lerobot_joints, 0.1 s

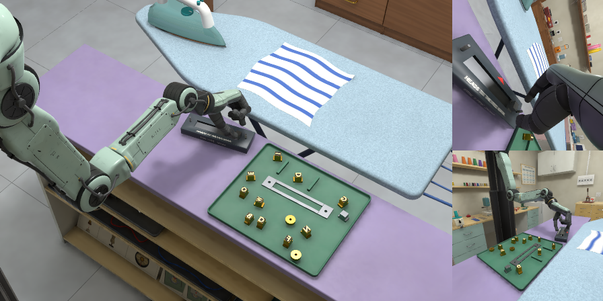R joints -23 10 87 -19 -51 -16, 664 177 70, 34 -38 -86, 81 58 6, 19, tips 20 28 149, 20 80 150, 8 52 87, -13 49 78. Torso joints 762. Camera 43 -875 1408, 31 57 -76, 87 -49 -1
{"j1.pos": -23.2, "j2.pos": 10.2, "j3.pos": 87.3, "j4.pos": -19.2, "j5.pos": -51.3, "j6.pos": -16.2, "grip.pos": 17, "thumb_x.pos": 20.3, "thumb_y.pos": 28.0, "thumb_z.pos": 148.7, "index_x.pos": 20.2, "index_y.pos": 80.0, "index_z.pos": 149.9, "middle_x.pos": 8.4, "middle_y.pos": 52.4, "middle_z.pos": 87.5, "ring_x.pos": -13.2, "ring_y.pos": 48.8, "ring_z.pos": 78.1, "t1.pos": 761.8}

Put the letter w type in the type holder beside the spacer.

{"j1.pos": -19.8, "j2.pos": 10.1, "j3.pos": 90.8, "j4.pos": -11.1, "j5.pos": -52.1, "j6.pos": -26.7, "grip.pos": 12, "thumb_x.pos": 20.1, "thumb_y.pos": 32.4, "thumb_z.pos": 148.6, "index_x.pos": 20.1, "index_y.pos": 79.3, "index_z.pos": 149.9, "middle_x.pos": 7.4, "middle_y.pos": 52.5, "middle_z.pos": 89.5, "ring_x.pos": -13.4, "ring_y.pos": 48.5, "ring_z.pos": 80.0, "t1.pos": 761.8}
